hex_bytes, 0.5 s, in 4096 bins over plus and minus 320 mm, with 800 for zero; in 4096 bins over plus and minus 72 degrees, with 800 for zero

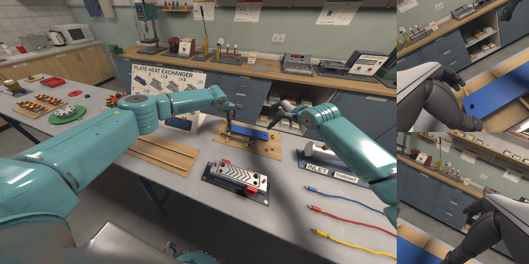R 338 378 491, -24 88 40, 36 -30 88, 96, tips 15 -12 123, 21 106 124, 4 106 125. L 173 436 527, 29 95 -11, -37 0 -93, 72, tips 15 -3 125, 21 -90 125, 4 -91 125. Base. Head 22 44. Camera 498, 0 69 72, 100 0 0

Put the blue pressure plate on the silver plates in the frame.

7AE76A88F9017C08463178028528088007B380880079C800800800800800800800403800800800800800800800800800800800800800800
